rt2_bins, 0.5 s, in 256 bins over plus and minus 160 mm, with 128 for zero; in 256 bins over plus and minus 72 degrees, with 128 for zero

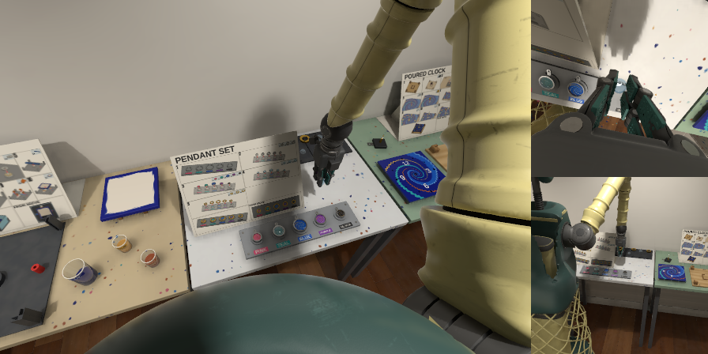R 588 -362 964, 0 -1 -100, 2 -100 1, 17. Base. Head -16 51. Camera 123 -23 1639, 60 -17 -78, -28 -96 0

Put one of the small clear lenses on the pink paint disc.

0 88 210 107 128 128 128 228 128 128 128 128 128
